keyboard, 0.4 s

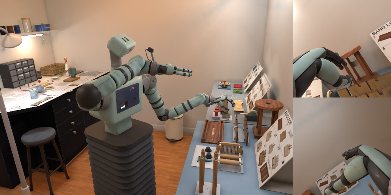R 147 235 1028, 82 22 52, 52 7 -85, 81, tips 13 -10 103, 18 89 104, 3 90 105. L 535 616 1476, 66 69 -28, -73 68 -6, 25, tips 13 -20 104, 20 -58 106, 5 -58 105. Base. Camera 818, -2 33 94, 100 6 0

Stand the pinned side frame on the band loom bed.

L> d12 f8 i15 q1 j7
